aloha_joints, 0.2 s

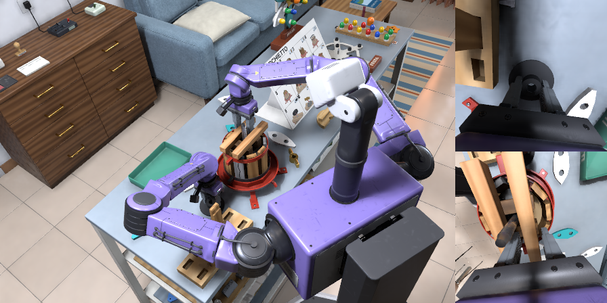R joints 121 7 60 69 99 96 -92, 556 -12 225, 0 0 -100, 91 41 0, 42. L joints 103 44 57 106 -66 -76 14, 477 187 19, 0 0 -100, 91 41 0, 38. Torso joints 723. Base. Camera -360 457 1206, 63 -27 -73, -49 -87 -10
[1.792, 0.766, 0.992, 1.845, -1.151, -1.320, 0.241, 0.40, 2.111, 0.114, 1.042, 1.211, 1.734, 1.668, -1.606, 0.45, 0.723, 0.000, 0.000, 0.000]

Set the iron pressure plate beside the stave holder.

[1.791, 0.766, 0.992, 1.843, -1.150, -1.319, 0.239, 0.55, 2.110, 0.113, 1.041, 1.208, 1.734, 1.668, -1.607, 0.03, 0.723, 0.000, 0.000, 0.000]
